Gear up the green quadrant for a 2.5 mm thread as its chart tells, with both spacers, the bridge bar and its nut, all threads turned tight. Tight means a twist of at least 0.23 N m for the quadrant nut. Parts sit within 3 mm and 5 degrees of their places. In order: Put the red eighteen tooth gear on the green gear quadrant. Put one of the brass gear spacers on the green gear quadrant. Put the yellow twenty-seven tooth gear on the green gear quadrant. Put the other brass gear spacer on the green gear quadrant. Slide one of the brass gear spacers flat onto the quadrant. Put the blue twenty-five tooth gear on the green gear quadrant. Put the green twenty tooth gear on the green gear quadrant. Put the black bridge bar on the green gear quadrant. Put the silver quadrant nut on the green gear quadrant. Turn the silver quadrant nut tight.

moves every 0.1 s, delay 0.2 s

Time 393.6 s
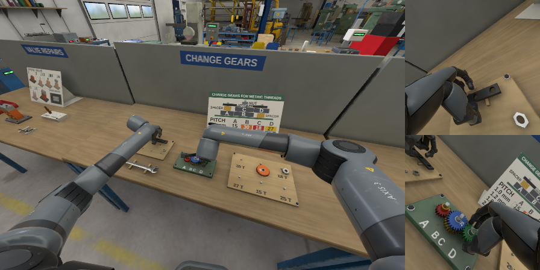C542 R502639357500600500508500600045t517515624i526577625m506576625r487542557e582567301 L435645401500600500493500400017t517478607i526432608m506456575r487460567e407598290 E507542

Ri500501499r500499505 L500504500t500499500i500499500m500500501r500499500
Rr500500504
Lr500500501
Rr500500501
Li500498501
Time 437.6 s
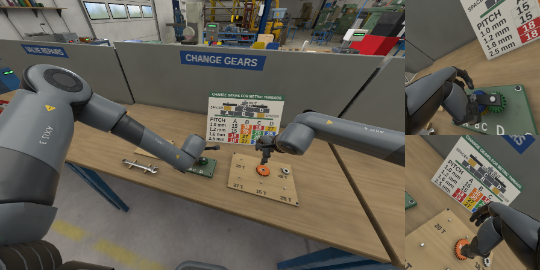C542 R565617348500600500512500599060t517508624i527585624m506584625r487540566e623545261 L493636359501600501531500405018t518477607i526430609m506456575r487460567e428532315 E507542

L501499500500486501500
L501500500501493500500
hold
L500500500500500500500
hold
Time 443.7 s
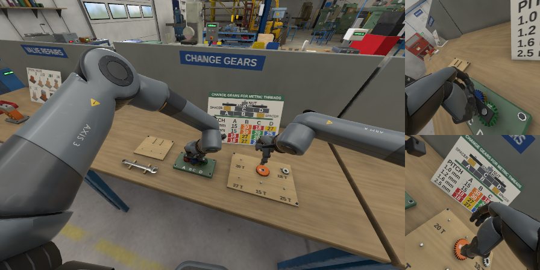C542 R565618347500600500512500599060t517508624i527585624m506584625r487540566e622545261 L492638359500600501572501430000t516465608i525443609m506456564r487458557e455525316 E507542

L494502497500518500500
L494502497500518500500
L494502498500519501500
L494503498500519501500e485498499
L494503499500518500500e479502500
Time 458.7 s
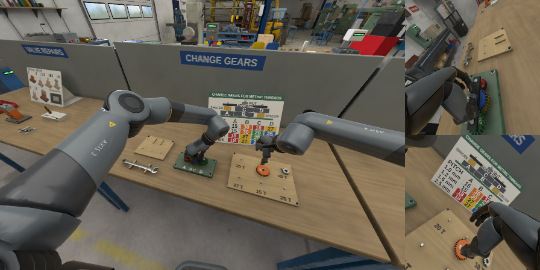C542 R565618348500600500512500599060t517508624i527585624m506584625r487540566e623545261 L492637358500600500599500516004t518468608i525441610m506455564r487458557e454546320 E507542

hold
hold
L501500501t500487493i499514491
Lt500496498i500504498
Lt500501500i500499500
Lt500502500i500498500
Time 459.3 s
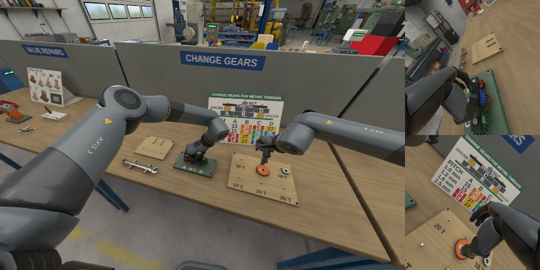C542 R565618348500600500512500599060t517508624i527585624m506584625r487540566e623546261 L492637358500600500600500503004t519469608i525441610m506455564r487458557e454544320 E507542

Lt500503500i500498500
L500498500t500503500i500497500
L499489500t500506501i501493500m500501502r500501502
L498478500t499510500i501488499m500500506r500501505
L496466500t499513500i501486499m500501507r500501505
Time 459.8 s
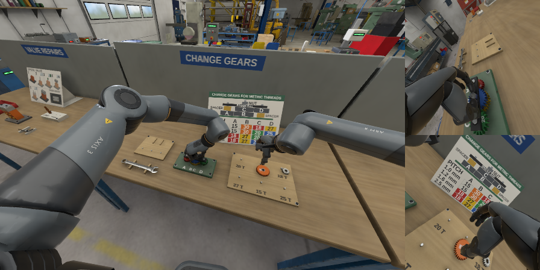C542 R565618348500600500512500599060t517508624i527585624m506584625r487540566e623545261 L492637358500600500600500502008t519471608i525438610m506455564r487458557e453543320 E507542

L492458500t499509499m500501507r500501506
L490459501m500500505r500501505
L489467501t500501500i500499500
L491477501499500500500m500500502r500500502
L494485501m500500501
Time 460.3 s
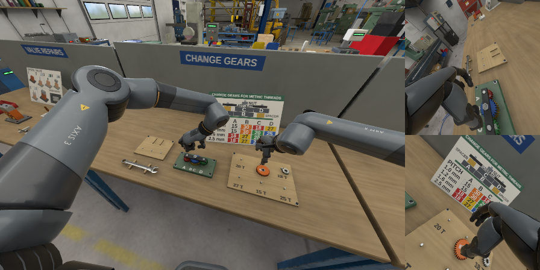C542 R565618348500600500512500599060t517508624i527585624m506584625r487540566e623545261 L489619359501600501600499502029t517484608i527423609m506457573r487460565e447532318 E507542

L497492500
L499496500
hold
hold
hold
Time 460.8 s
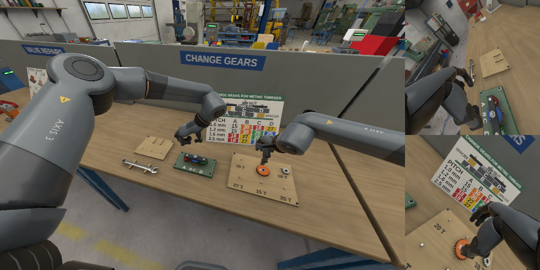C542 R565618348500600500512500599060t517508624i527585624m506584625r487540566e623545261 L486611359500600500600500502029t517485608i527423609m506456575r487460566e443528317 E507542

hold
hold
hold
hold
hold
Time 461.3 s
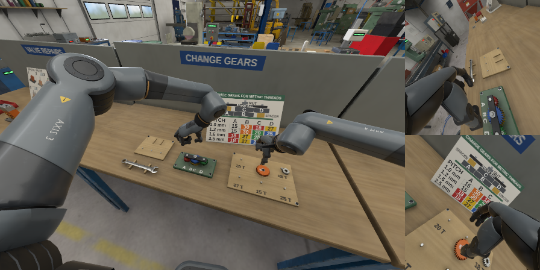C542 R565618348500600500512500599060t517508624i527585624m506584625r487540566e623545261 L486611359500600500600500502029t517485608i527423609m506456575r487460566e444528317 E507542

hold
hold
hold
hold
hold
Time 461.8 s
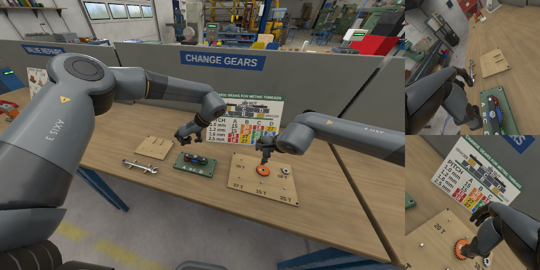C542 R565618348500600500512500599060t517508624i527585624m506584625r487540566e623545261 L486611359500600500600500502029t517485608i527423609m506456575r487460566e444528317 E507542

done
